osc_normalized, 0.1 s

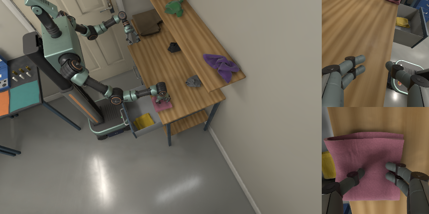R 573 -406 828, 4 9 -100, 100 0 4, 41, tips 0 -30 146, 12 28 147, -12 28 147. L 535 225 913, 10 -72 -68, -96 -25 12, 39, tips 0 29 146, 12 -28 146, -12 -28 146. Base. Camera 385 -1082 2148, 10 43 -90, 93 -35 -6

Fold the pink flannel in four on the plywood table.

[-0.004, 0.000, 0.003, 0.000, 0.000, 0.000, 0.33, 0.000, 0.000, 0.000, 0.000, 0.000, 0.000, 0.000, 0.000, 0.000, -0.005, 0.000, 0.003, 0.000, 0.000, 0.000, 0.37, 0.000, 0.000, 0.000, 0.000, 0.000, 0.000, 0.000, 0.000, 0.000, -0.060, 0.000, 0.000]
